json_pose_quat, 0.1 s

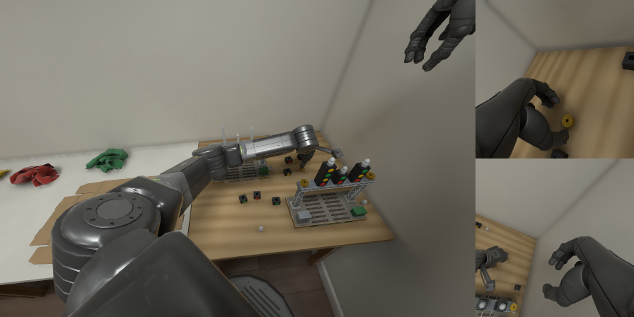R 601 11 473, -1 -1 -100, 87 49 -1, 33, tips 15 23 124, 23 71 126, 6 71 125, -10 40 66, -22 39 59. L 622 153 57, 0 0 -100, -100 -9 0, 48, tips 15 -15 125, 24 -78 125, 6 -78 125, -10 -41 66, -21 -39 59. Base. Head 40 43. Camera 92 54 587, 50 47 -73, 64 -77 -5
{"right": {"position": [0.601, 0.011, 0.473], "rotation": [0.000, -0.503, -0.864, 0.005], "gripper": 0.033, "thumb": [0.015, 0.023, 0.124], "index": [0.023, 0.071, 0.126], "middle": [0.006, 0.071, 0.125], "ring": [-0.010, 0.040, 0.066], "little": [-0.022, 0.039, 0.059]}, "left": {"position": [0.622, 0.153, 0.057], "rotation": [0.001, -0.738, 0.675, 0.002], "gripper": 0.048, "thumb": [0.015, -0.015, 0.125], "index": [0.024, -0.078, 0.125], "middle": [0.006, -0.078, 0.125], "ring": [-0.010, -0.041, 0.066], "little": [-0.021, -0.039, 0.059]}, "base": [0.000, 0.000, 0.000], "head": [0.700, 0.757]}

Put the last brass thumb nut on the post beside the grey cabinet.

{"right": {"index": [0.023, 0.072, 0.125], "little": [-0.021, 0.039, 0.059]}, "left": {"position": [0.621, 0.154, 0.053], "gripper": 0.046, "thumb": [0.015, -0.018, 0.125], "index": [0.024, -0.076, 0.125], "middle": [0.006, -0.076, 0.125], "little": [-0.022, -0.039, 0.060]}, "head": [0.697, 0.757]}
